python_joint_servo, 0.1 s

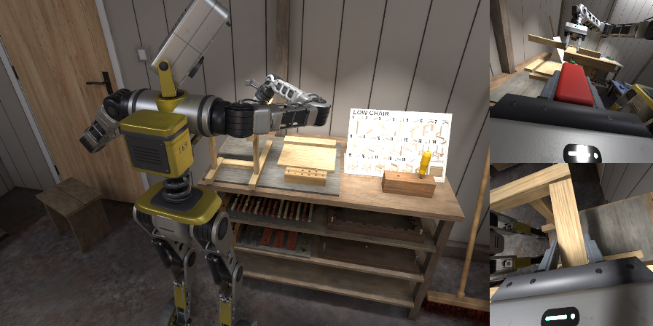R joints 77 41 -77 94 -70 70 -48, 455 -63 1034, -10 61 -79, 99 12 -3, 44. L joints 3 50 -4 91 -39 77 -89, 405 244 1027, 17 -99 2, -99 -17 1, 42. Torso joints 470. Base. Camera -750 -577 1620, 78 34 -53, 37 -93 -4
right.servo_j([1.344, 0.719, -1.339, 1.648, -1.229, 1.217, -0.845])
right.gripper.move(0.044)
left.servo_j([0.060, 0.873, -0.074, 1.581, -0.674, 1.344, -1.558])
left.gripper.move(0.042)
torso.move(0.470)
base.move(0.000, 0.000, 0.000)

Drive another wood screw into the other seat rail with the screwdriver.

right.servo_j([1.331, 0.705, -1.336, 1.650, -1.219, 1.195, -0.849])
right.gripper.move(0.034)
left.servo_j([0.072, 0.855, -0.093, 1.601, -0.686, 1.327, -1.560])
left.gripper.move(0.032)
